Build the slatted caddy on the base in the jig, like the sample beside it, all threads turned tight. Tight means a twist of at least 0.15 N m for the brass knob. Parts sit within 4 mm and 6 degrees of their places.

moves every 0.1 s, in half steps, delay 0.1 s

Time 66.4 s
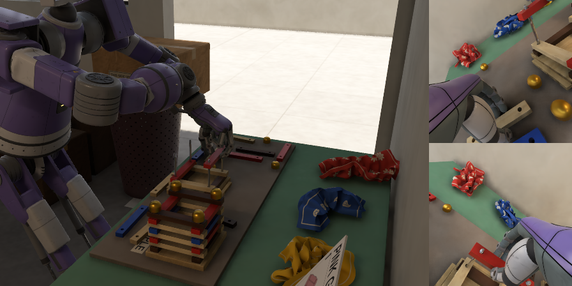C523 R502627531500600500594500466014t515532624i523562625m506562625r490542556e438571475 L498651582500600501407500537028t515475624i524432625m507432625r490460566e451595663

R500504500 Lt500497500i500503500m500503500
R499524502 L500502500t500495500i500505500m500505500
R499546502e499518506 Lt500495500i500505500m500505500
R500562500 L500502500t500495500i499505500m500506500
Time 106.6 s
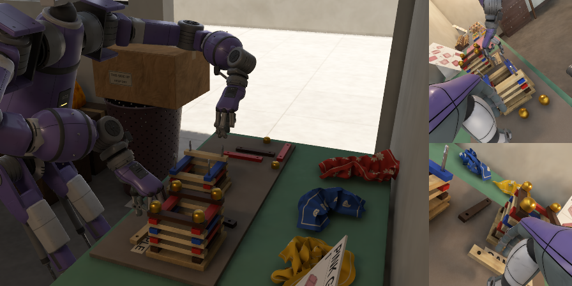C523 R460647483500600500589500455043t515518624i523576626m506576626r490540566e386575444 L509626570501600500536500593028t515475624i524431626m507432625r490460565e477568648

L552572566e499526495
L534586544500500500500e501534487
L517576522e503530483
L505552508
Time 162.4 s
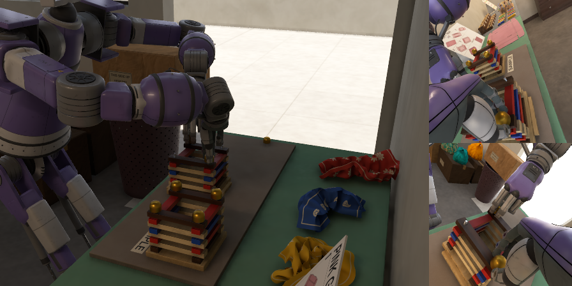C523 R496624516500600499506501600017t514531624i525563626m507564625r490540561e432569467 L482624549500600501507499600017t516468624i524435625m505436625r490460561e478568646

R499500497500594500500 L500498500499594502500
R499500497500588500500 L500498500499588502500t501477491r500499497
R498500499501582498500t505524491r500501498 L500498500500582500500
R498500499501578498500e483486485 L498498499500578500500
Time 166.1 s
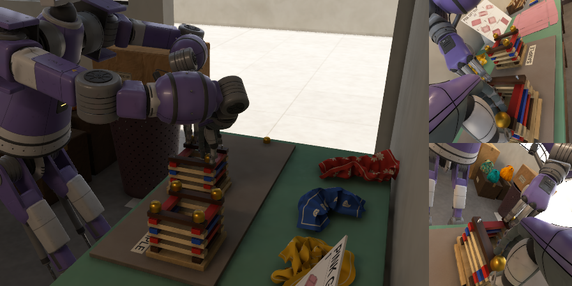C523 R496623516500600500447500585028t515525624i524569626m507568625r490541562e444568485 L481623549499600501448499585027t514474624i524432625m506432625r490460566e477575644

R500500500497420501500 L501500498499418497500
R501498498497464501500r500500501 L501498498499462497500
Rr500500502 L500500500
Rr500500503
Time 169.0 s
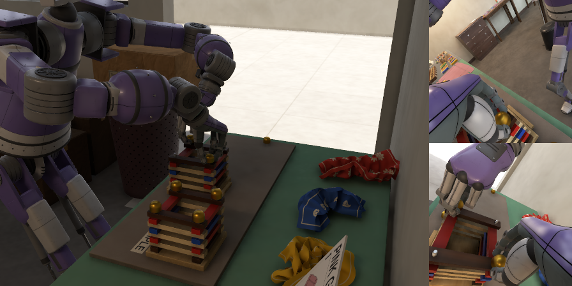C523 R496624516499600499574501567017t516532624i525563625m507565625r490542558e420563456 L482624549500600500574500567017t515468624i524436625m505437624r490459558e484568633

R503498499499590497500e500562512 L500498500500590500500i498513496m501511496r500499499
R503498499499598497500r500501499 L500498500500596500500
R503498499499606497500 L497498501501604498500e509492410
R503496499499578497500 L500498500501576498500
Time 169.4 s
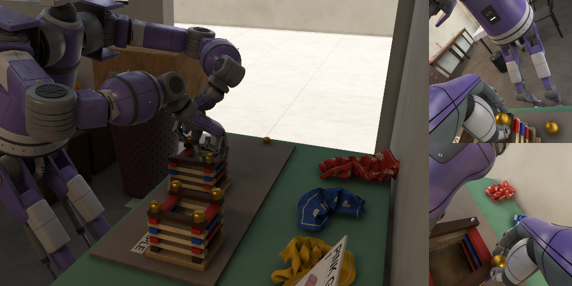C523 R495624516499600500600501508017t516532624i525563625m507564625r490542556e421573458 L482624548500600499600501507018t514469624i523436625m506437625r490458556e487569616

R501496498499536497500 L499498502503534499500
hold
hold
R501496498t502523492i497489496m499489496 Lt503478492i499511497m499510496r500499499
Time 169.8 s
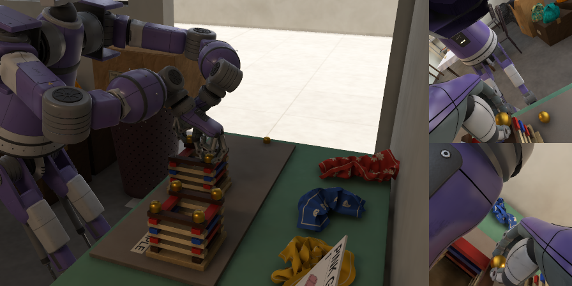C523 R496624516500600500596500472017t516531624i525562625m507564625r490543555e425576462 L482623548499600500596501473018t514469624i523436625m506437625r490458556e488568607

R501496498499492502500t501510497i498495498m500495498 L499496502501492498500t501490497i499505498m500504498r500499500
R502496497499454502500t500499500i500501500m501500500 L501496503499454497500t500501500i499500500m501500500r500501500
R502498497500414500500t500499500m500501500 L501498503498414499500t500501500i499499500m501499500r500501501e496502577
R498498499500396500500t499499500i500501500m500502500e463462461 L501498503500396500500t501501500i500498500m500499500
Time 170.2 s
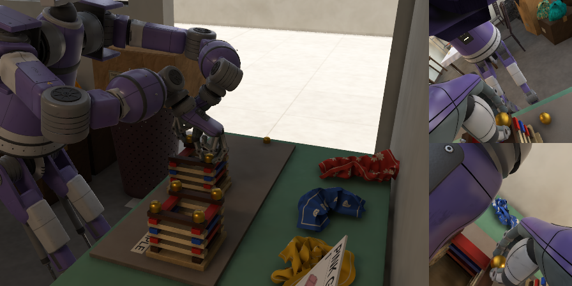C523 R496624516499600500599501485019t517530624i525564625m507564625r490543555e424575461 L482623548500600500599500485020t513470624i524436625m506436625r490457556e488568610

R498498499502398501500t499499500i500502500m500503500e483434474 L501498503500398500500t501501500i500498500m499498500
R499498497502404501500t499498500i500502500m500503500e498432487 L501500503500404500500t501502500i500497500
R502498497503414499500m500502500 L499500502497414501500i500498500
R504498498503420499500i500501499 L499500502497418501500t500501500i500499500
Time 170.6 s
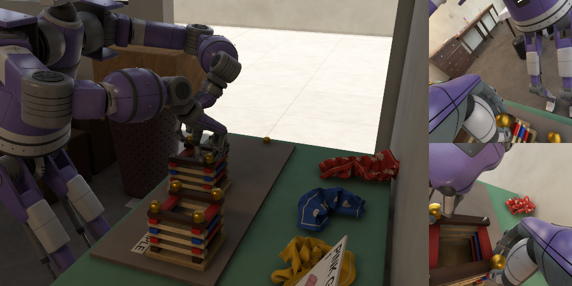C523 R495624516499600499583502555024t516528624i525567626m507568626r490543555e420564455 L482623549500600501584499555024t514472624i523433625m506434625r490458557e485568629

R503500499503418499500i500500499m500500499e527514521 L500502500500416500500t500501500i500501500
R502498501503414499500t500499500 L500500500500414500500m500499500r500501503
R502498501501412498500m500499500r500500501 L499498502498412499500
R500500500500414500500 L497498501498414499500r500501505
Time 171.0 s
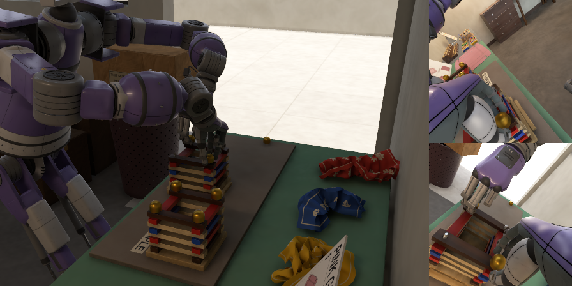C523 R496623516499600500537501593026t515527624i525568625m507568625r490543555e425566460 L482623549500600501536499593026t514474624i523433625m506433625r490458557e480566642

R501500498500414500500i499500501r500499505e560502564 L496500500499416502500t501500500i500499500e484518523
R502500501500410500500r500499505 L498500499499412502500r500500503e484556507
R502500501498404499500r500499505 L500500500500402500500r500500502
R502500501498396499500r500499503 L503500499499394497500
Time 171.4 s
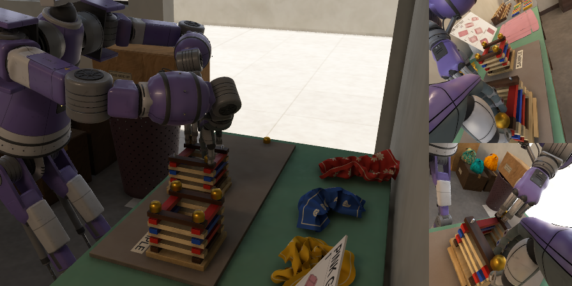C523 R496623516500600501464499593027t515526624i524568626m507568625r490542560e441568478 L481623549499600501465499594027t515474624i523432625m506432625r490459562e477574646

R503500499498394499500r500499502 L501498498499394497500
R502500501497418501500r500499503 L499498497498416499500
R501500498496464500500r500499503 L501500498500460500500r500500501
R499500497496490500500
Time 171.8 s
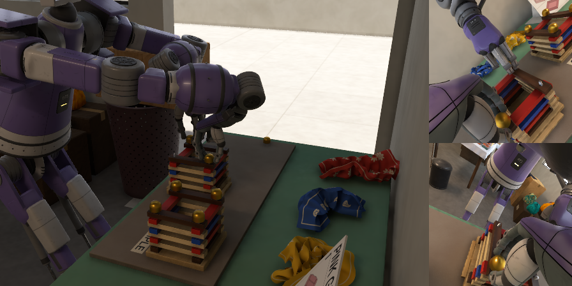C523 R496623516500600501416499554026t515526624i524568626m507568625r490541564e449566496 L482623549500600499415500553027t515474624i523432625m506432625r490459563e479581636

L500500500r500501502
Rr500500501
hold
Lr500500501
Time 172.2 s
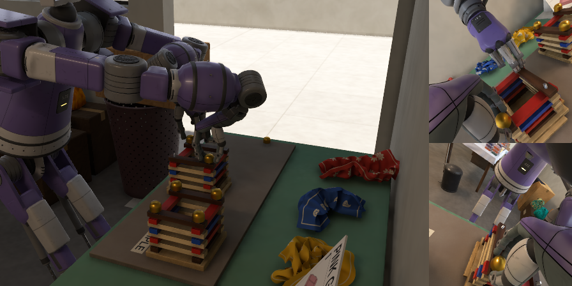C523 R496623516500600500415500552026t515526624i524568626m507568625r490540565e449566497 L482623549500600500415500552027t515474624i523432625m506432625r490460565e479581635

L500504500
hold
hold
Ri499498500m500499500 Lt500501500m500501500
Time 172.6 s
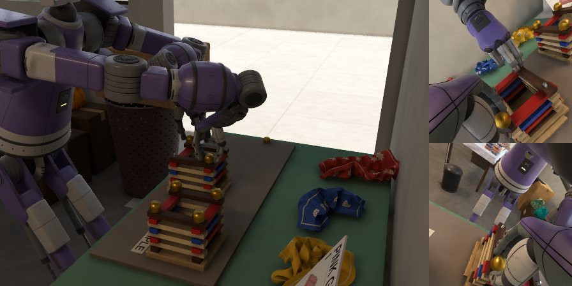C523 R496623516500600499415500552026t515526624i524568626m507568625r490540566e449566497 L482623549500600500415500552027t515474624i523432625m506432625r490460566e479581636

Rt500505500i499494500m500495500 Lt500495500i500505500m500505500
R500502500i500494500 L501502498t500491500
Ri500498499m500499499 Lt500496501i500505500m500505500
R501502498501508498500t499500500i500497499m500498499 L500502500500508500500t500501500i500501500m500502499
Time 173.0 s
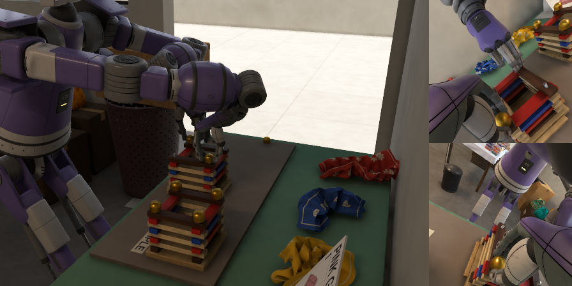C523 R496623516500600499415500552021t515529624i524564626m507566626r490540566e449566497 L482624549500600500415500552021t515471624i524435626m506435626r490460566e479581635

R501502498501546498500t500510497i499493498m499493498r500500499e482500445 L500502500500546500500t501491497i499505498m500506497r500500499
R501502498500586500500t502519494i498488497m499488496r500500497 L499502502500586500500t502480493i499509497m500510496r500500497
R499500497500604500500t503524491i497484495m499486494 L499500502500604500500t503474490i498513496m500512495
R499500497503606499500t503524491m499486494r500500497e432510387 L499500502500606500500t502476491r500500497e496444537
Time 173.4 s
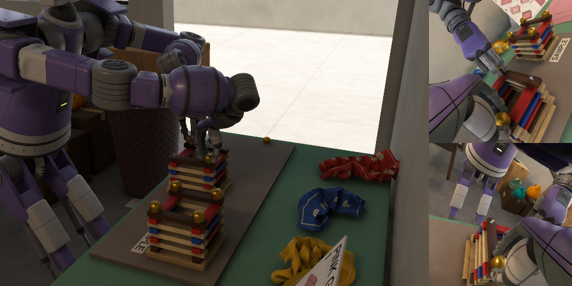C523 R496624516500600499451501587017t515531624i524563626m506564625r490540563e442568480 L482624549500600501451499587018t516469624i524436625m506436625r490460564e477575645

R501500498503602499500r500500497 L500500500499602502500t502476491i498514496m499514495r500500497e509432512
R501500498501594498500 L502498501499592502500r500500497
R501500498501590498500r500500497 L503498499499588502500r500500497
R501500498501590498500r500501497 L503500499499588502500r500500497
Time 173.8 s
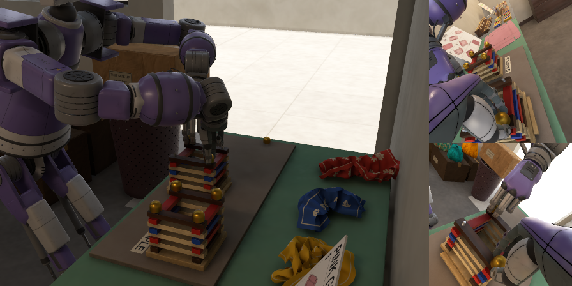C523 R496624516500600499510501599017t516532624i524563626m505564625r490540561e431568466 L482624549500600501511499599017t516469624i524436625m505437625r490460561e478566646

R502500497501592498500e453468453 L503498499499592502500
R502500497501584498500 L500498500500584500500t500476491m501512495r500499498e524506444
R499500497500580500500r500501498 L500500500500580500500
R498500499500578500500e484494488 L501500498500576500500
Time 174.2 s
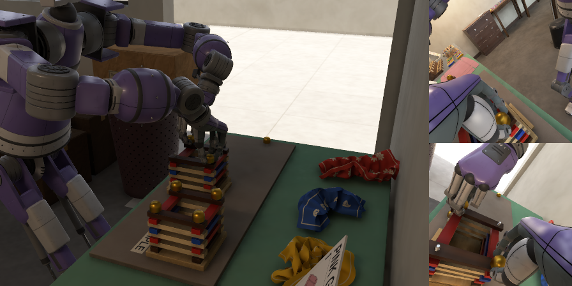C523 R496624516499600499568501574017t516531624i524563626m505564625r490541558e422562457 L482624549500600500568500573017t516469624i524437625m505437625r490459558e482568636

R500500500500580500500e487540495 L501498498500580500500r500499499
R501500498500588500500t501524491m501488495r500501499e498564508 L501498498501588498500
R501500498499598497500 L501498498501596498500
R501500498499604497500 L500500500500602500500r499499499e509492410
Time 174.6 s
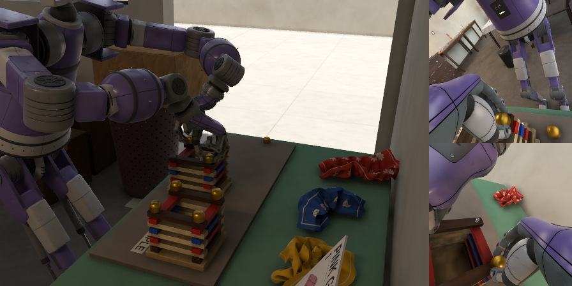C523 R496624516499600500598501521017t516531624i524563626m506564625r490543556e420568456 L482624549500600500598500520017t516469624i524437625m506437626r490458557e486569621

R501498498499586497500 L500500500500584500500
R501498498498546499500 L500498500501544498500
hold
hold
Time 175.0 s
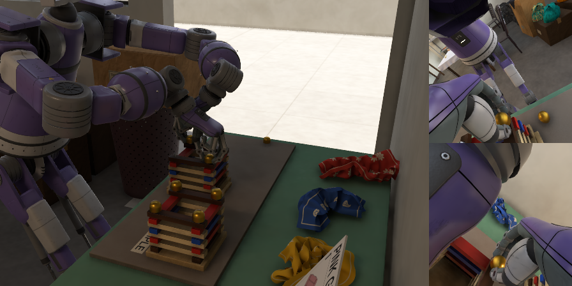C523 R496624516500600500596500473017t515531624i524563626m507564625r490543556e426573462 L482624548500600500596500473017t516469624i524437625m506437626r489457556e488568607

Rt501519493i498489496m499491496 L500498500t500481494i498509497m500509496
R501496498500492500500t500506498i499496499m500497499 L500498500500492500500t500493498i499503499m500503499
R501498498502454501500t500499500i500501500m500501500 L500498500500454500500t500501500i500499500m500499500
R499498497501414503500t500499500i500502500e460474462 L499498502500414500500t500501500i500499500m500499500e495502574
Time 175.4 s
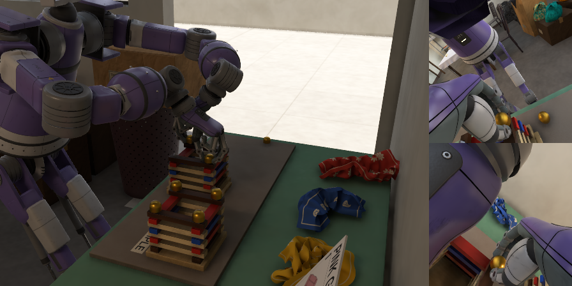C523 R496624516500600500598500478019t515530624i524563626m506564625r490543556e426573462 L482624548500600500598500478019t515470624i524436625m506436626r489457556e488568608

R498498499499398502500t500499500i500502500m500502500 L499498502500400500500t501502500i500499500m500499500
R498500499500402500500t499499500i500502500m500503500e481452477 L501498503500406500500t501502500i500498500m500499500
R498500499503408499500t499497500i500502500m500504500e497442489 L502500501498412499500t501503500i500496500m500497500
R502496497503418499500i500502500 L500500500497418501500m500497499
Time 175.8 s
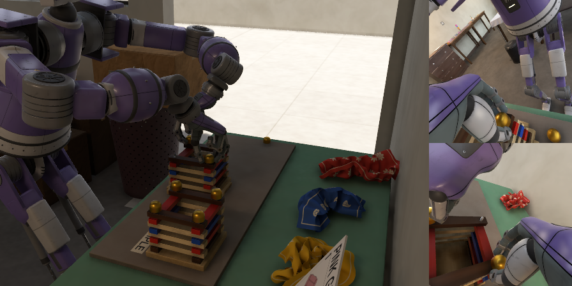C523 R495624516499600498589502546024t516528624i524567626m506568626r490543556e420566456 L482623549500600501589499546024t516472624i524434626m506433626r489457556e486569624

R504496498503422499500t500498500 L499500502497420501500i500499500
R503500499503420499500m500499500 L499500502500418500500m500500499r500501503e478484564
R503498499503412499500r500499502 L500500500500412500500t499500500r500501505
R502498501501410498500r500499505 L500500500500412500500m500501500r501501505
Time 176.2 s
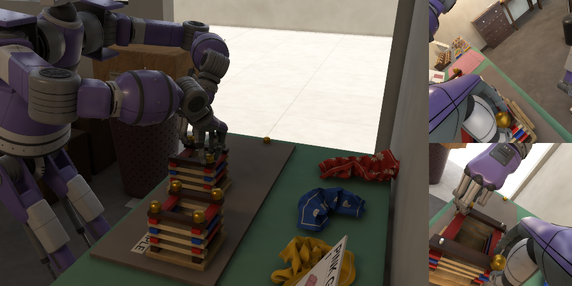C523 R496624516500600499547501588027t515526624i524568626m507569626r490543556e422564457 L482623549501600501546499589028t516474624i524432626m506431625r489458557e482567639

R502500501500412500500r500498506 L496500502499414502500r501501506
R502500501500412500500r500498506e560504564 L495498501497414501500r500501505e484518527
R502500501500408500500r500499505 L496500500498410499500r500501504e483554513
R503500499498406499500 L500502500500404500500e492566490
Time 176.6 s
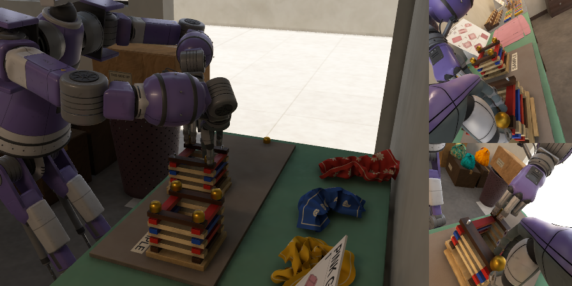C523 R496624516500600501483499599027t515526624i524568626m507568625r490540563e433568468 L481624549500600500484500599028t515474624i524432626m506432625r490459564e478567647

R503500499498398499500r500500502 L504500498500396500500
R503500499496392500500 L504500498501392498500
R502498501497416501500r500500501 L501496498499414497500
R500498500497458501500 L500498500499456497500
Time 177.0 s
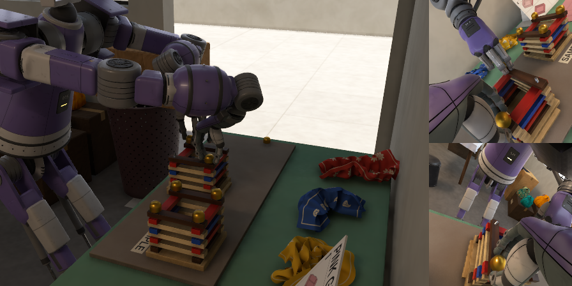C523 R496623516500600501421499561027t515526624i524568626m507568625r490540565e447567490 L482623549500600500422500562028t515474624i524432626m506432625r490460565e478579640

L500500500501486498500
hold
hold
R502502501t500504501i499493500m500495500 L500504500t500495500i499506500m500505500
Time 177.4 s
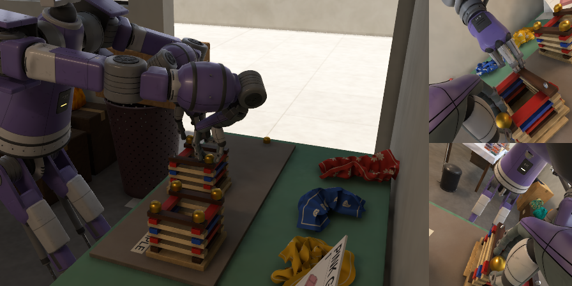C523 R496623516500600500415500553027t515526624i524568626m507568625r490540566e449566496 L482623549501600500415501552028t515474624i524432626m506432625r490460565e479582636

R500504500t500504501 L500506500501500503500
Rt500505500i500493500m500494500 Li500506500m500505500
R501502498498506499500t500507499i500499499m500500499 L500502500502508501500t501500500i500503499m500501500
R501502498498544499500t501511497i499492498m500495498r500500499e483500450 L499502502502546501500t501490497i499507498m500505498r500500499
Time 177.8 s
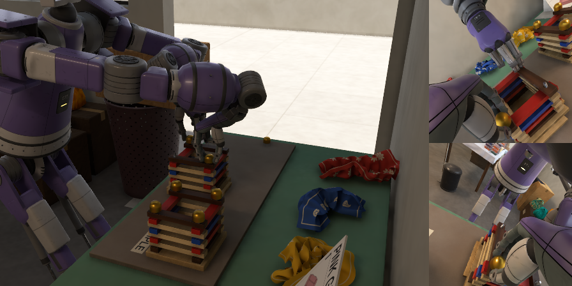C523 R496624516500600500415500553020t515529625i524564627m507565626r490540566e449567496 L482624549500600500415500553021t515471625i524435626m506435626r490460566e479582635

R501502498500586500500t502520493i498487495m499490495r500500497 L499502502502588501500t502480493i498512496m500509496r500500497
R499502497501606498500t503527489i497482494m499485494 L499502502500606500500t502474490i497515495m499512494
R499500497501606498500r500500497e429508388 L499502502499606502500t502476491r500500497e496442537
R499500497503600499500r500500497 L499500502499600502500i497516495m500513495r500500497e509430512
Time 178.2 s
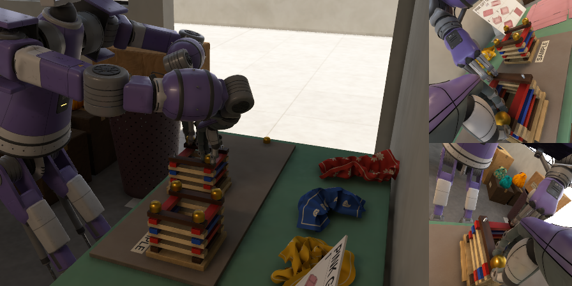C523 R496624516500600499460501592017t514532624i525563626m506564625r490540563e442568480 L482624549500600502460499592018t515468623i524436626m505436625r490460563e477576645

R498500499503594499500t504525490 L502500501497590501500
R498500499501588498500r500500497 L502500501499586502500r500500497
R500500500501590498500e445480444 L502498501499590502500t502476491m500512495r500499497
R501500498500590500500t505525490r500501497 L500500500500590500500
